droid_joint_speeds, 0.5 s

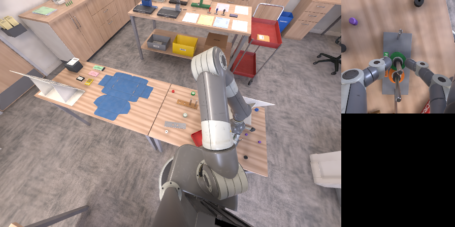R joints -32 57 -51 129 49 31 133, 401 -185 894, -15 -31 -94, -93 35 3, 24, tips 0 -25 176, 30 116 165, 0 23 178, -30 116 164. Torso joints 871. Base. Camera 2 177 1722, 45 15 -88, 31 -95 0

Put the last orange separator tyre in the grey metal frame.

[-0.44, -0.33, -0.44, 0.13, -0.48, 0.24, 0.00, 0.67, 0.000, -0.030, 0.000, 0.000, 0.007, -0.006, 0.000, 0.026, 0.000, 0.000, 0.007, -0.007, 0.000, 0.000, 0.000, 0.000]
